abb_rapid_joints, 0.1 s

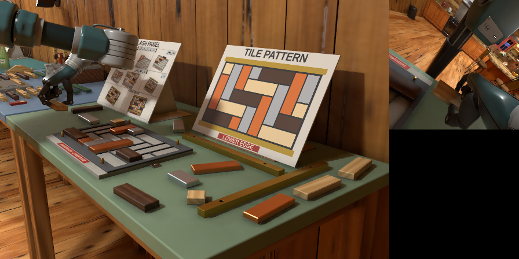R joints 68 48 -81 109 119 -92 -96, 339 -98 932, -14 7 -99, -90 42 15, 19, tips 17 23 107, 17 69 107, 7 45 63, -10 42 56, -22 42 51. Torso joints 718. Base. Camera -559 -1092 1232, 84 46 -29, 47 -88 -2
MoveAbsJ [68.3,48.3,-81.4,108.7,119.4,-91.6,-95.8], vmax, fine, tool0;
g_MoveTo 19.2;
Set_thumb [17.1,22.8,106.7];
Set_index [17.3,69.2,107.4];
Set_middle [6.5,44.8,62.5];
Set_ring [-10.4,42.0,56.3];
Set_little [-21.9,41.7,50.9];
Set_torso [717.6];
Set_base [0.0,0.0,0.0];

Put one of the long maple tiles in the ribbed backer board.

MoveAbsJ [68.4,56.1,-82.5,109.3,121.4,-94.9,-102.4], vmax, fine, tool0;
g_MoveTo 3.8;
Set_thumb [17.5,32.4,103.2];
Set_index [19.0,58.2,103.1];
Set_middle [6.5,44.9,62.5];
Set_ring [-10.6,42.2,56.2];
Set_little [-21.2,40.9,51.4];
